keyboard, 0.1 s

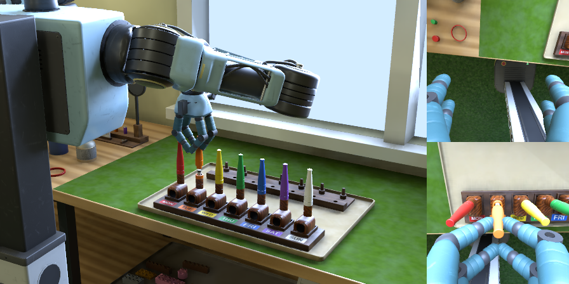R -49 489 1368, 1 100 -1, 84 -1 -54, 6, tips 19 -11 130, 19 12 130, -19 6 128, -19 -5 128. L -360 352 1480, 0 100 0, 89 0 -46, 112, tips 19 66 131, 19 -66 131, -19 -66 131, -19 66 131. Base. Camera 1439, 0 33 94, 100 1 0

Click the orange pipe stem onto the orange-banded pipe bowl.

R> f3 x6
